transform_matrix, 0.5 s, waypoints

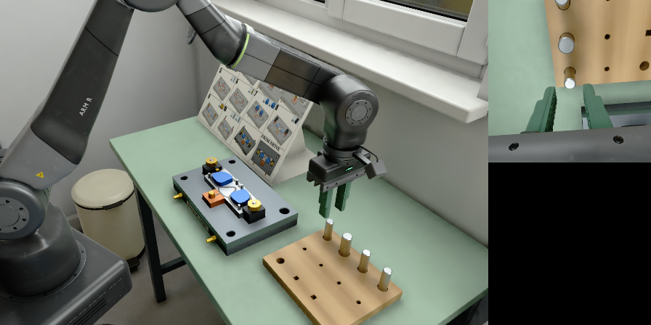R 439 -429 94, 0 0 -100, -91 41 0, 30. Camera -166 -630 611, 69 47 -56, 56 -83 0
matrix: -0.410 -0.912 -0.001 0.439 -0.912 0.410 0.002 -0.429 -0.002 0.002 -1.000 0.094; gripper: 0.030

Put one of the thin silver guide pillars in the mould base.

matrix: -0.411 -0.912 -0.001 0.438 -0.912 0.411 0.002 -0.429 -0.001 0.002 -1.000 0.050
